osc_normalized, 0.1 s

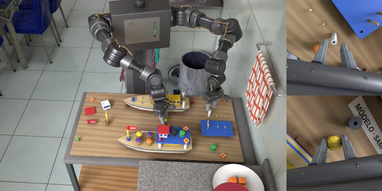R 591 50 37, 13 17 -98, 79 -61 0, 32. L 588 316 88, 0 0 -100, 39 -92 0, 30. Base. Camera 1683 -233 1328, -71 11 -70, 16 99 -1

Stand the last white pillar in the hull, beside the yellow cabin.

[-0.017, -0.005, 0.096, 0.004, 0.000, 0.059, 0.99, 0.000, 0.000, 0.000, 0.000, 0.000, 0.000, 0.46, 0.000, 0.000, 0.000]
